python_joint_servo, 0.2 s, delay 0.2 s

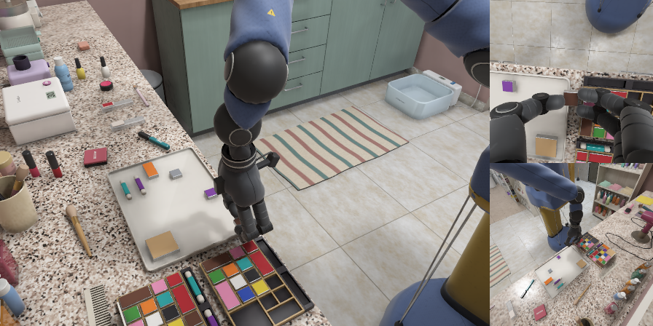R joints -35 130 21 122 -62 18 68, 595 -464 54, -8 -6 -100, 23 97 -8, 18, tips 0 -22 159, 15 19 160, -15 19 160. Torso joints 537. Base. Camera 967 -55 667, -53 -56 -64, -73 68 0
arm.servo_j([-0.610, 2.270, 0.373, 2.122, -1.076, 0.317, 1.193])
arm.gripper.move(0.018)
arm.move_thumb(0.000, -0.022, 0.159)
arm.move_index(0.015, 0.019, 0.160)
arm.move_middle(-0.015, 0.019, 0.160)
torso.move(0.537)
base.move(0.000, 0.000, 0.000)

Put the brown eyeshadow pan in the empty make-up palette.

arm.servo_j([-0.748, 2.386, 0.546, 2.120, -1.063, 0.347, 1.358])
arm.gripper.move(0.004)
arm.move_thumb(0.000, -0.015, 0.155)
arm.move_index(0.015, 0.014, 0.158)
arm.move_middle(-0.015, 0.013, 0.157)
torso.move(0.536)
